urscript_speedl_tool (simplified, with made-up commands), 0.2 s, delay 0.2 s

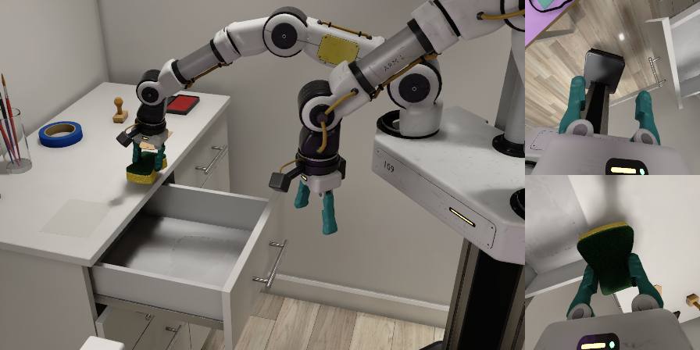R -276 677 1198, -18 98 6, -94 -19 28, 38. L 82 554 799, 0 100 0, -47 0 88, 72. Camera 1574, 0 51 86, 100 1 0

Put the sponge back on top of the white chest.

right: speedl(in_tool([-0.002, 0.010, 0.043, 0.00, 0.00, 0.00]), a=5)
right: rq_move(128)
left: speedl(in_tool([0.000, 0.000, 0.000, 0.00, 0.00, 0.00]), a=5)
left: rq_move(0)
